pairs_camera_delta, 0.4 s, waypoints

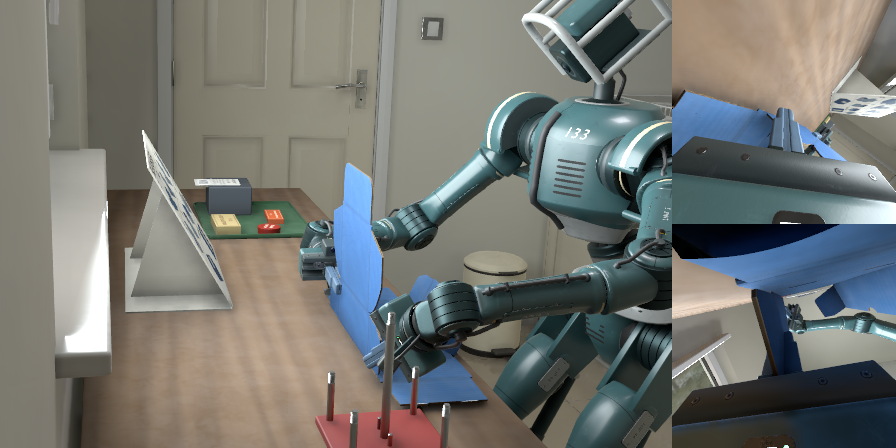R 9 111 1645, 21 38 -90, 97 0 23, 2. L 56 202 1384, -48 43 77, -49 -85 17, 0. Base. Camera 1376, 4 -97 -25

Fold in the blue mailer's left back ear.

R: position x=-2 y=+10 z=+2 rotation rx=+0.6 ry=+0.0 rz=+0.1 grip=-2 | L: position x=+44 y=-6 z=+31 rotation rx=-8.3 ry=-0.4 rz=+5.5 grip=+1
